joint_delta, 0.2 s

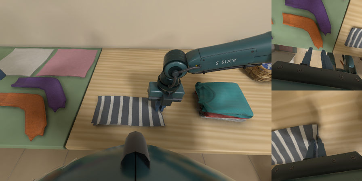R joints 102 32 -115 114 -88 66 -100, 389 -92 14, 1 7 -100, -1 -100 -7, 9. L joints 122 77 -99 113 -74 109 -148, 360 371 213, -1 1 -100, -9 -100 -1, 28. Torso joints 304. Base. Head 0 48. Camera 108 0 430, 67 0 -74, 0 -100 0

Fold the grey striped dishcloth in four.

R497495500497499498503497 L500499500499500500500500
